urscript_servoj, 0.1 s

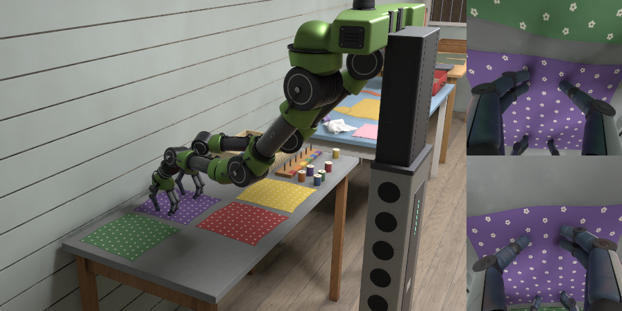R joints -14 34 53 -11 -49 -163, 717 -78 17, 0 0 -100, -100 -2 0, 45, tips 0 -31 145, 12 31 146, -12 31 146. L joints -13 32 56 -12 -50 -161, 713 91 17, 0 0 -100, 100 2 0, 45, tips 0 31 145, 12 -30 146, -12 -31 146. Torso joints 645. Base. Camera -439 1503 897, 48 -80 -35, -86 -51 -1
servoj([-0.2462, 0.5942, 0.9274, -0.1951, -0.8470, -2.8387]) # right
rq_move(164) # right
set_thumb([0.000, -0.031, 0.145]) # right
set_index([0.012, 0.031, 0.146]) # right
set_middle([-0.012, 0.031, 0.146]) # right
servoj([-0.2314, 0.5661, 0.9746, -0.2120, -0.8654, -2.8090]) # left
rq_move(165) # left
set_thumb([0.000, 0.031, 0.145]) # left
set_index([0.012, -0.030, 0.146]) # left
set_middle([-0.012, -0.031, 0.146]) # left
set_torso([0.645])
set_base([0.000, 0.000, 0.0000])

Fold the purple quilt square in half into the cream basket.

servoj([-0.2458, 0.5975, 0.9145, -0.1961, -0.8379, -2.8362]) # right
set_thumb([0.000, -0.032, 0.145]) # right
set_index([0.012, 0.030, 0.147]) # right
set_middle([-0.012, 0.030, 0.147]) # right
servoj([-0.2301, 0.5688, 0.9634, -0.2117, -0.8573, -2.8078]) # left
rq_move(163) # left
set_thumb([0.000, 0.032, 0.145]) # left
set_middle([-0.012, -0.031, 0.147]) # left
set_base([0.000, 0.000, -0.0001])
